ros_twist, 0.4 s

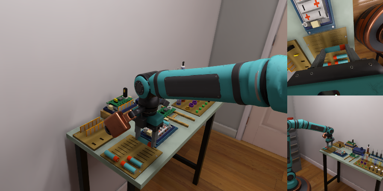R 632 -54 851, 0 0 -100, -99 -15 0, 63. Camera 201 407 1348, 63 -64 -45, -69 -72 6

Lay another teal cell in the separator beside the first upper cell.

twist: {linear: {x: 0.082, y: -0.201, z: 0.040}, angular: {x: 0.01, y: 0.00, z: 0.00}}
gripper: {position: 0.060}
